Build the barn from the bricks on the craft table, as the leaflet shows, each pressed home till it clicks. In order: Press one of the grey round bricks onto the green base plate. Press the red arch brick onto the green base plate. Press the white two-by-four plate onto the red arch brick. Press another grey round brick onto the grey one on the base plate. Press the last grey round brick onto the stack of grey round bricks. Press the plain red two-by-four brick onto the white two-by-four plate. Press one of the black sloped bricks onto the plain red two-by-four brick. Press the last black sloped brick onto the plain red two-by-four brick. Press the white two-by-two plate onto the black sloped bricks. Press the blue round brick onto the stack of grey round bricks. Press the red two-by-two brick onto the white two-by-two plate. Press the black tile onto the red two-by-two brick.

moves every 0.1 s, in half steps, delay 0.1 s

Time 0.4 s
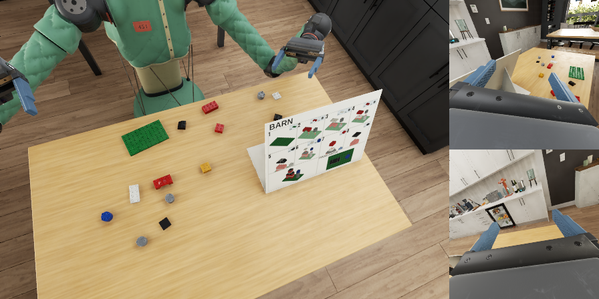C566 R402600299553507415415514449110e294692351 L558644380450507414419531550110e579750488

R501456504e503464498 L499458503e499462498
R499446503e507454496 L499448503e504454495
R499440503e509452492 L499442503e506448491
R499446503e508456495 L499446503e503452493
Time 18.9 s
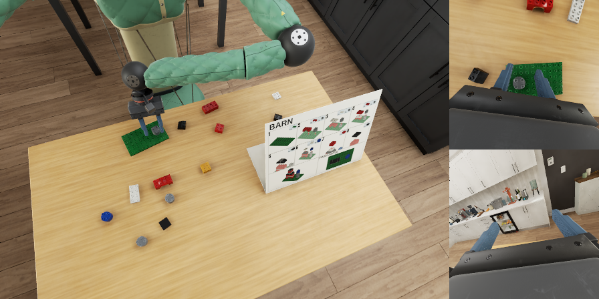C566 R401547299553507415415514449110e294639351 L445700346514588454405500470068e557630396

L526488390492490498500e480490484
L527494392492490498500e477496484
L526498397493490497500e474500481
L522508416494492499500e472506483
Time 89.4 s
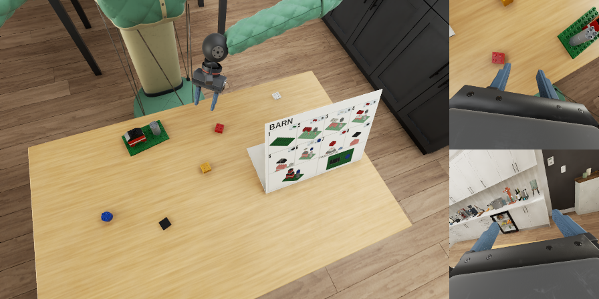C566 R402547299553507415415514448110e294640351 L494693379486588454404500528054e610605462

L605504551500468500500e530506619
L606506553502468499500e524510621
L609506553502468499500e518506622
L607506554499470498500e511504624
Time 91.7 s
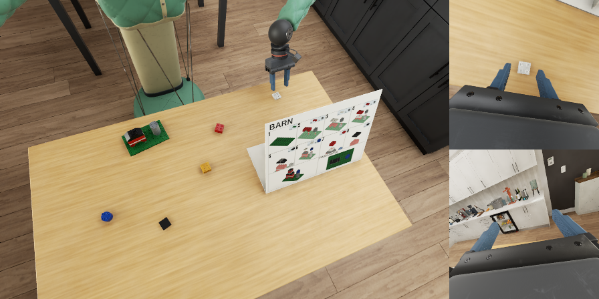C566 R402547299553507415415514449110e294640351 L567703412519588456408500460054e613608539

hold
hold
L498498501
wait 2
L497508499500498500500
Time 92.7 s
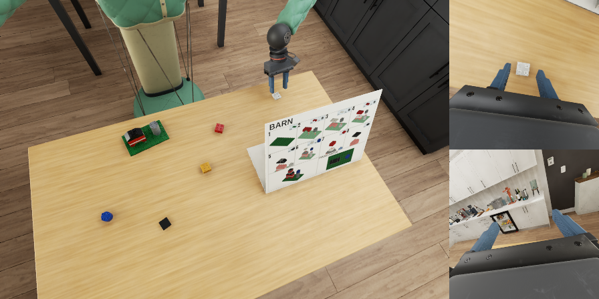C566 R402547299553507415415514449110e294640351 L567710410521588457410500456054e614610532

L501532494500498500490
L501516497
hold
L498498501
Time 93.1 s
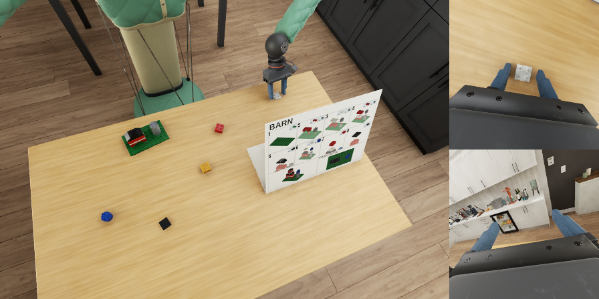C566 R402547299553507415415514449110e294640351 L568715409521588458411500455044e615611529

L498498501500500500475
hold
hold
hold
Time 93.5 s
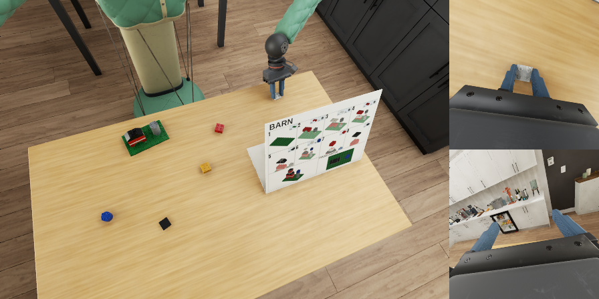C566 R402547299553507415415514449110e294640351 L568715408521588458411500455031e615611529

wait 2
L496486501
L489474498
L465462487e507492467
L438460474500498500500e513492432
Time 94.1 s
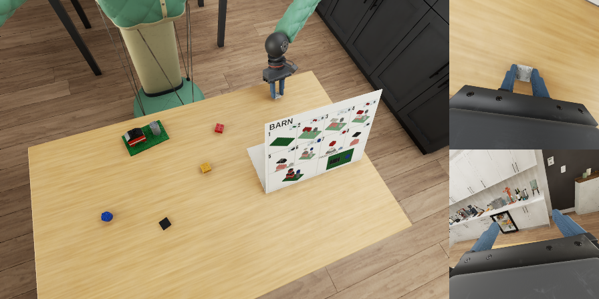C566 R402547299553507415415514449110e294640351 L566712408521588458411500455031e615610527

L414464460e515496395
L401470455e511506374
L397474455500498500500e507506364
L395476456e502506360
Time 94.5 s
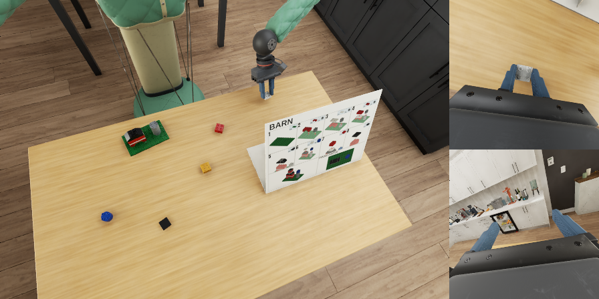C566 R402547299553508415415514449110e294640351 L546705399522588458411500454031e617610505

L399476458e491510358
L398478457e484510355
L397480455500498500500e476512349
L400482456e469510353
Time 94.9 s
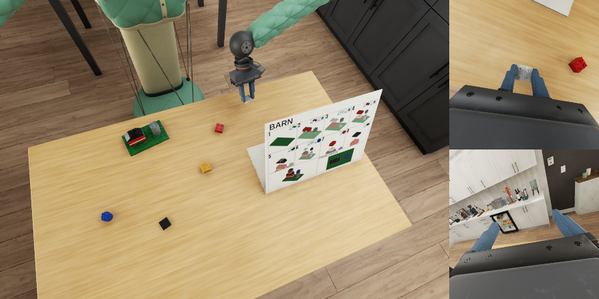C566 R402547299553507415415514449110e294640351 L525700390522588458412500453031e613612476

L400482456500498500500e457514354
L398482457e452514360
L397482455498498501500e445516364
L398482457e436514370
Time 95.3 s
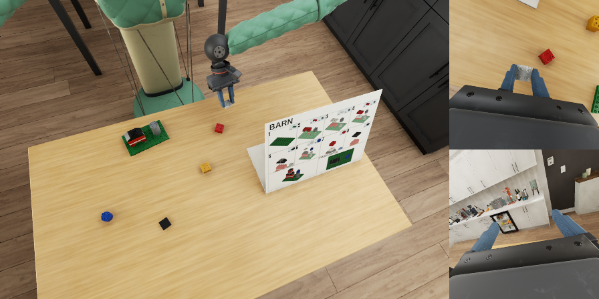C566 R401547299553507415415514449110e294639351 L506698382523588459412501452031e603615447

L401484457e432512377
L398482457500498500500e426512379
L397484455e423514385
L397484455e415514391
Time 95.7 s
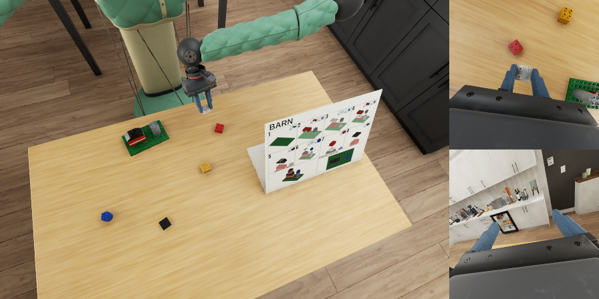C566 R401547299553507415415514449110e294639351 L485695373524588459413500451031e588617423

L398486457e414514401
L398486457498498501500e411514408
L401486457e409514416
L398486457e407512420
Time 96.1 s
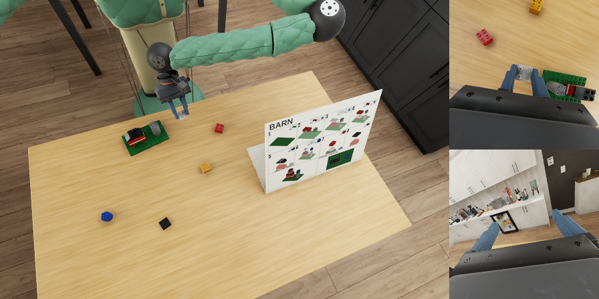C566 R401547299553507415415514449110e294639351 L464692364524588459414500450031e569619403

L398486454498498501500e403510425
L397490455
L401492457
L407496460500500500500
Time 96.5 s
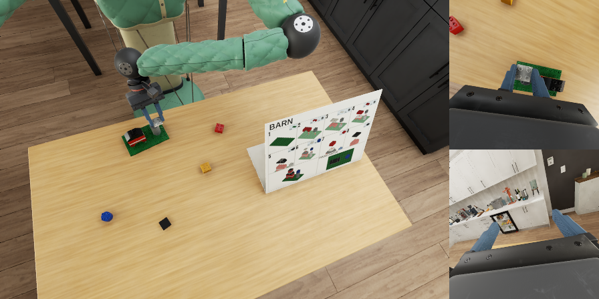C566 R401547299553507415415514449110e294639351 L442690354524588459414500449031e549621389

L424502468
L441506476e440510470
L464510485
L481510493
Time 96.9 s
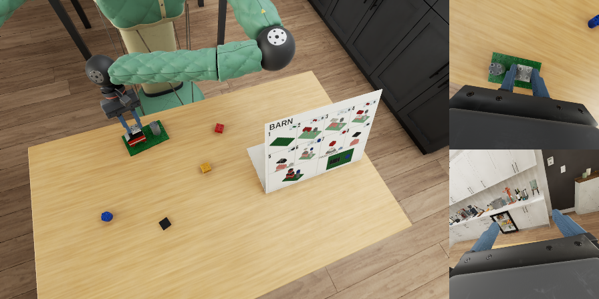C566 R401547299553507415415514449110e295639350 L426692348525588459414501449031e536623383

L493506500500498500500
L499502503
hold
L501498502
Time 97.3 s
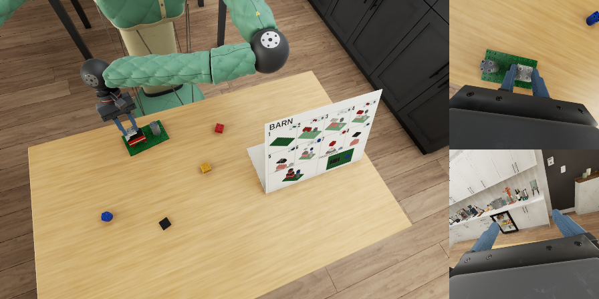C566 R401547299553507415415514449110e294639351 L425694347525588460415501448031e535625383

hold
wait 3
L502496503
L503496505
hold
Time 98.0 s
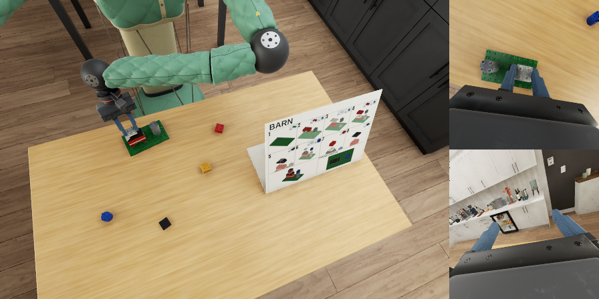C566 R401547299553507415415514449110e294639351 L426693347525588460415501448031e535624383

L502498503
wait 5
L501504504498502501500
L500510507
L500512507
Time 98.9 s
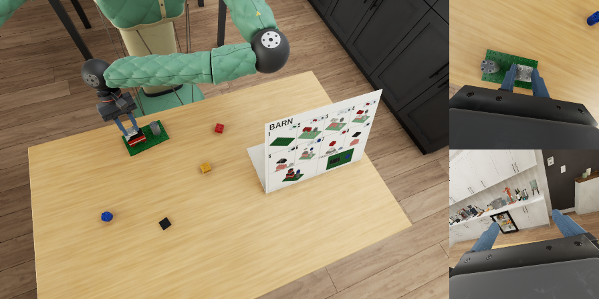C566 R401547299553507415415514449110e294639351 L426694348525588459414500449031e535625383

L499508506
L499508503
L501510502
L501512502
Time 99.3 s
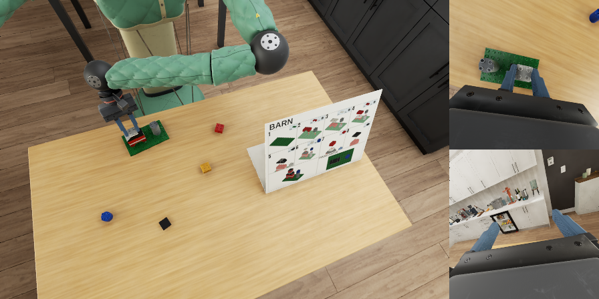C566 R401547299553507415415514449110e294639351 L426696348525588459414500449031e535626383

L501516502
L501518502
hold
L501508502
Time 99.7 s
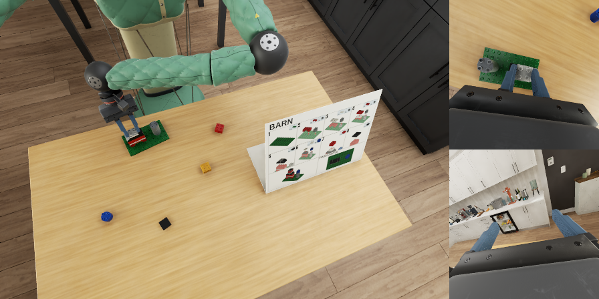C566 R401547299553507415415514449110e294639351 L426697348525587458414500449031e535627383

L501502502
L501500502
hold
hold
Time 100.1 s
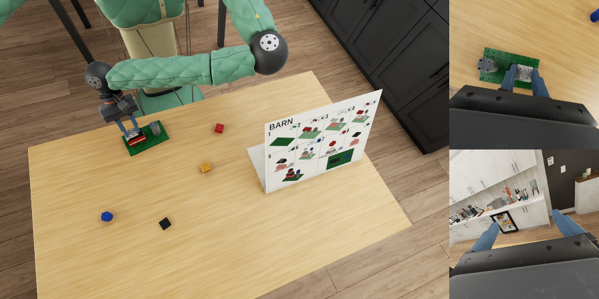C566 R401547299553507415415514449110e294639351 L426697348525588459414500449031e535627383

L502498503501500502514
hold
L501496502
L499492503
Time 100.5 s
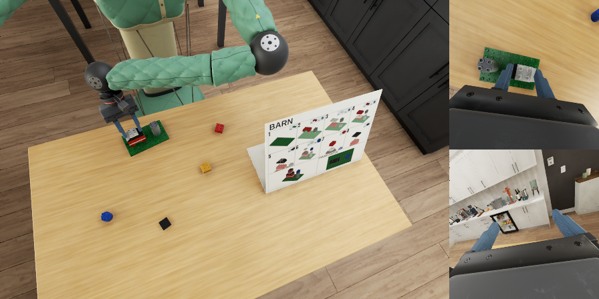C566 R401547299553507415415514449110e294639351 L426697348524588459414500449045e535627383

L499482503
L501474497500502500500
L496468469499510498500
L490468437496520498509e492468491
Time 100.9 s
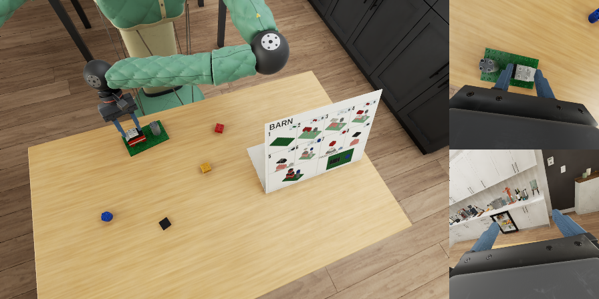C566 R401547299553507415415514449110e294639351 L425694347524588459414500450045e535624383

L484480413496528498500e488464489
L481492398494534499500
L481502393494538499500
L481506393493538500500
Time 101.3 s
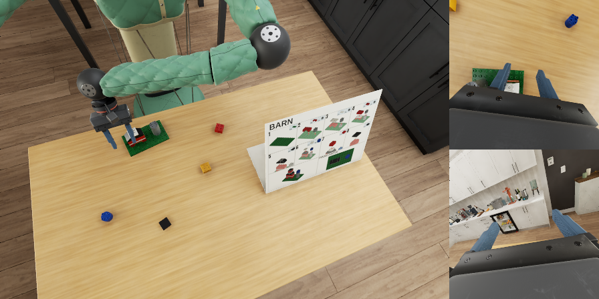C566 R401547299553507415415514449110e294639351 L422691328516587453405500468054e533618381

L481510393493538500500
L480512396493538500500e477502491
L481514398493536500500e471502488
L480516396493534500500
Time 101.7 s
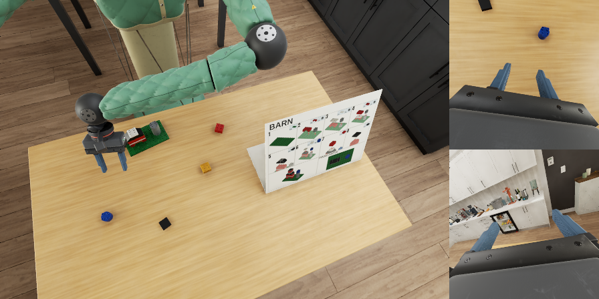C566 R401547299553507415415514449110e294639351 L417694306503585447400500494054e529617379

L479520399494532502500
L481522405494530502500
L486524428494522502500
L492522448496516501500
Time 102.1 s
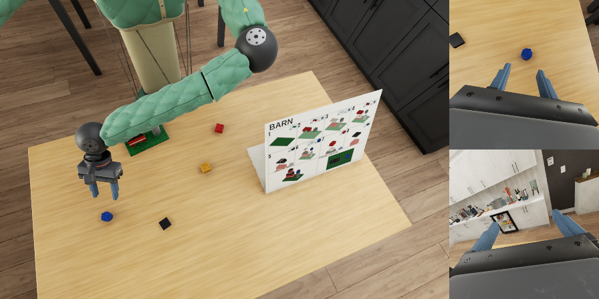C566 R401547299553507415415514449110e295639350 L413699286491583444401500516054e523621378

L494518468
L496514483498504501500e475516495
hold
L500502500
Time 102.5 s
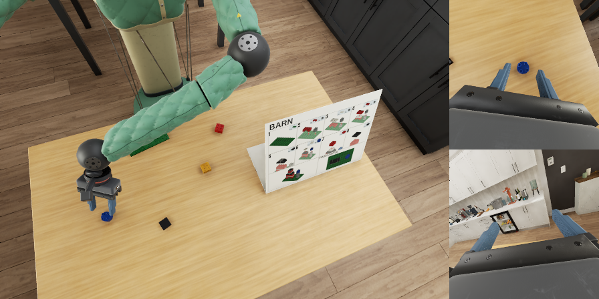C566 R401547299553507415415514449110e295639350 L411703279488582444402500522054e520622377

hold
hold
hold
L501514497
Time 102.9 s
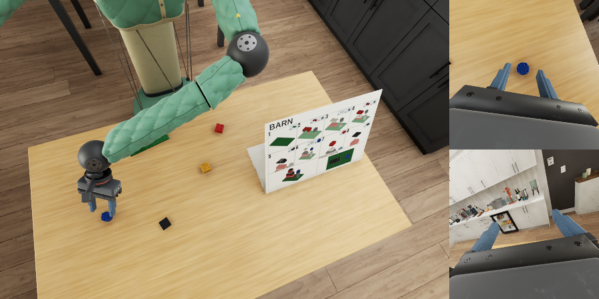C566 R401547299553507415415514449110e294639351 L411703279488582444402500522054e520622377

L497530492
L498542489
L497538488500500500490
L500528493
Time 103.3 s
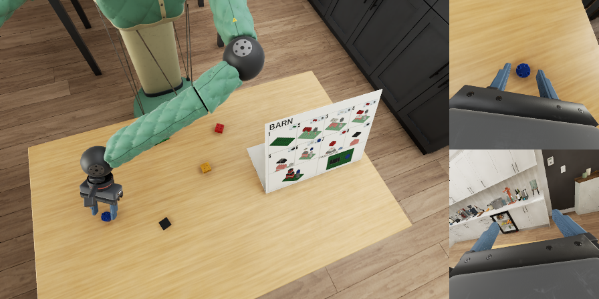C566 R401547299553507415415514449110e294639351 L410711276488582444402500522046e516628377

L499512498
hold
hold
L501496502500500500475
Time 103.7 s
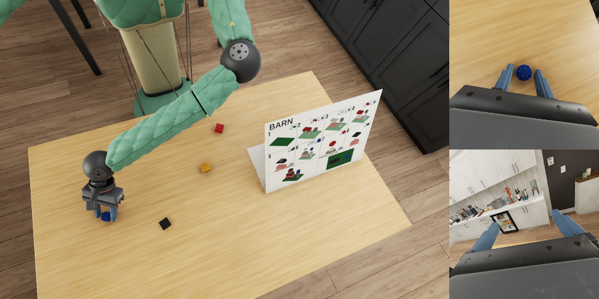C566 R401547299553507415415514449110e295639350 L410713276488582444402500522044e516629377

hold
hold
L501498504
hold
hold
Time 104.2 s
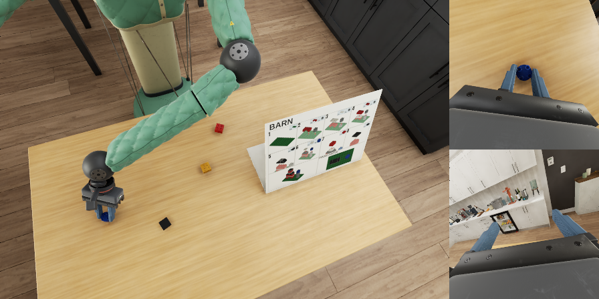C566 R401547299553507415415514449110e294639351 L410713276488582444402500522031e516629377

hold
L502486503
L505472508
L522458526500496500500e520476501
L541452548500494500500
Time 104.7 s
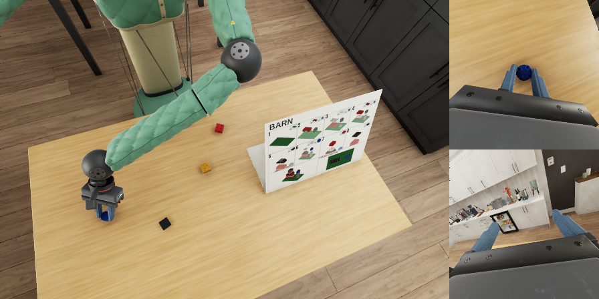C566 R401547299553507415415514449110e295639350 L412709278488582444402500521031e519626377

L552454569500492500500
L556460583500490500500
L555466591500488500500
L552470595500488500500e563490528
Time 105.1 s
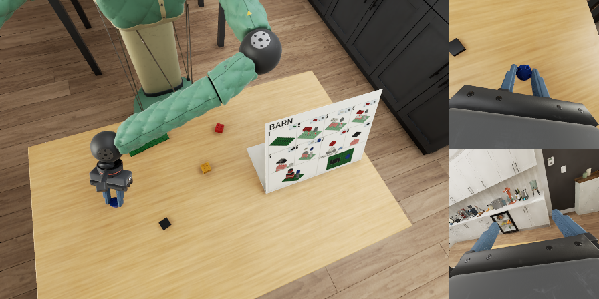C566 R402547299553507415415514448110e295639350 L422702290491582443401500515031e535621382

L549472597500488500500e558484527
L546474599502488499500
L542476601502486499500
L538478602502486499500
